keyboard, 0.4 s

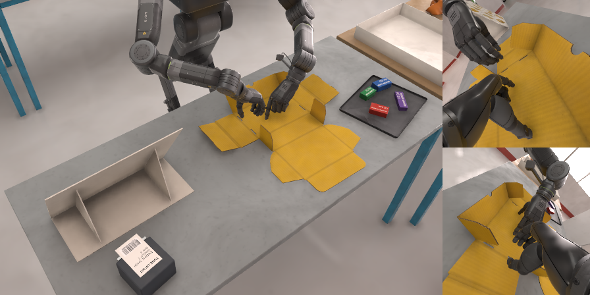R 109 1040 1154, 0 100 0, 82 0 57, 36, tips 15 21 124, 21 72 125, 4 72 125, -13 72 122, -27 74 110. L 230 1104 1236, 0 100 -1, 74 1 68, 74, tips 15 15 121, 16 -104 124, 6 -43 74, -10 -40 66, -21 -39 60. Base. Camera 1117, 1 73 68, 100 -1 0

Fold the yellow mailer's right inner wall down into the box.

R> d38 r13 s56 k5 l4 x1 L> x15 thumb -2 0 0
